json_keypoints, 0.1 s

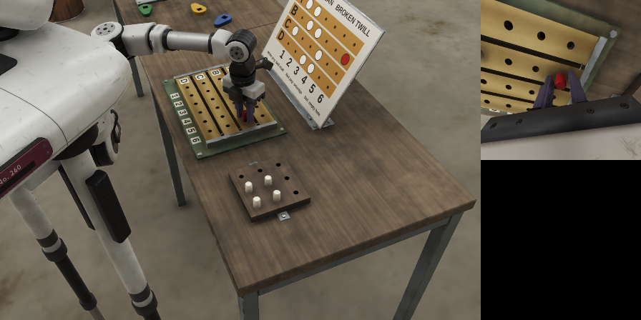R 645 -148 908, 0 0 -100, -15 -99 0, 26. Base. Camera -183 -671 1722, 58 39 -71, 51 -86 -5
{"arm": {"points": [645.4, -147.4, 1028.1, 648.4, -124.8, 908.1, 641.7, -170.3, 908.2]}, "base": [0.0, 0.0, 0.000]}

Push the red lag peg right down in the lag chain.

{"arm": {"points": [645.3, -146.9, 1033.1, 648.6, -121.7, 913.1, 641.1, -172.3, 913.2]}, "base": [-0.2, -0.2, 0.000]}
